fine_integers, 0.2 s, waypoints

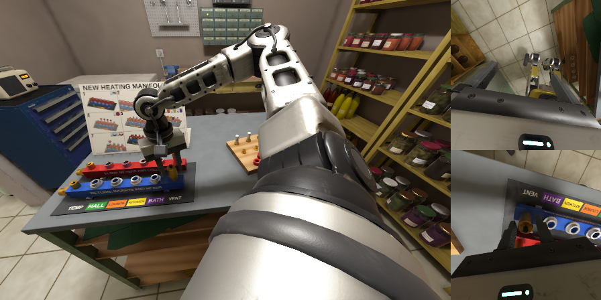R 384 -289 88, -2 1 -100, 47 88 0, 39. L 305 264 318, 0 0 -100, 0 -100 0, 110. Base. Head -62 38. Camera 80 -76 428, 37 -69 -62, -88 -47 0
38441,-28899,8809,-7564,-30247,-81,3918,30542,26421,31826,-31413,-7,-14,11000,0,0,0,-10811,6692

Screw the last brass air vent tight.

38501,-28893,8897,-3803,-31127,-52,3918,30543,26433,31819,-31415,-3,-8,11000,-1,3,1,-10806,6692
